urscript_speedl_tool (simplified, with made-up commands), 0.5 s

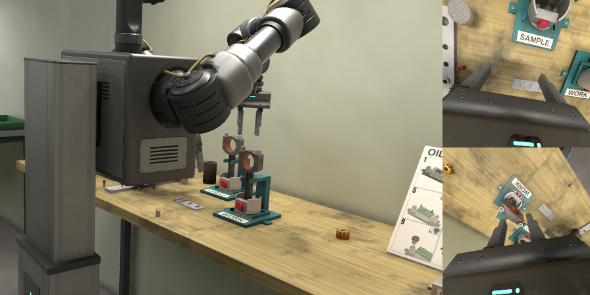R 95 208 1440, 0 100 1, -99 0 -17, 41. L -85 369 1639, 20 97 17, 70 -2 -72, 99. Base. Camera 1343, 1 18 98, 100 -6 0

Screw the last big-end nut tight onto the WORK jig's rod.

right: speedl(in_tool([0.030, -0.003, -0.015, 0.00, 0.00, 0.00]), a=5)
right: rq_move(115)
left: speedl(in_tool([0.000, 0.000, 0.000, 0.00, 0.00, 0.00]), a=5)
left: rq_move(25)
set_base([0.000, 0.000, 0.000])
